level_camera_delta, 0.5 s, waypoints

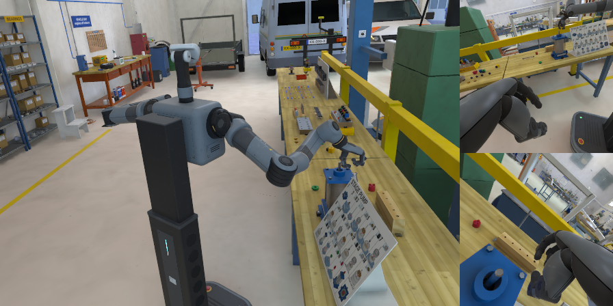R 492 656 1334, 7 100 0, 100 -7 -3, 11, tips 17 28 107, 26 65 108, 6 44 75, -13 40 67. L -324 650 1863, 1 91 -42, -100 0 -2, 15, tips 17 -24 124, 25 -69 125, 6 -44 75, -13 -40 67. Base. Camera 933, -3 38 92, 100 7 0

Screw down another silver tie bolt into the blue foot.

R500501500500500500501t501500500i500500500m500500500r500500500 L500500500500500500554t500538498i503463498m500500500r500500500 B500500500
